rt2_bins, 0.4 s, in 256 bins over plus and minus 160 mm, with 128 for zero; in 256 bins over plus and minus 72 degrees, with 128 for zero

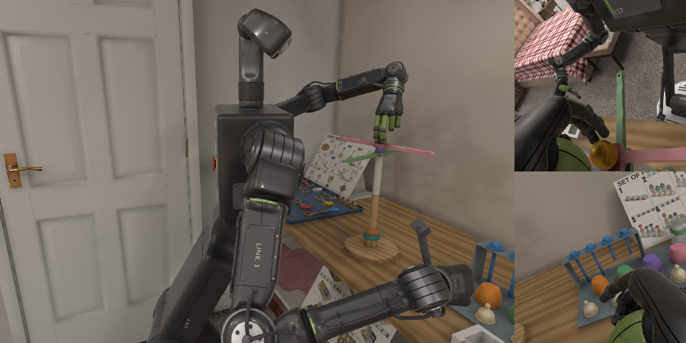R 398 -255 971, 19 85 -49, 98 -19 4, 47, tips 15 4 125, 16 89 126, 6 43 74, -10 40 66, -21 39 60. L 459 158 1199, 0 0 -100, 57 82 0, 38, tips 15 -20 125, 24 -73 125, 6 -73 125, -10 -41 63, -21 -40 56. Base. Camera -79 -857 1383, 13 95 -27, 99 -14 0

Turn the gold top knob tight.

0 128 128 128 128 128 128 131 128 128 128 128 128 128 128 128 128 128 128 128 128 128 128 127 129 128 128 128 201 154 128 128 128 128 128 128 128 128 128 128 128 129 128 129 130 128 128 128
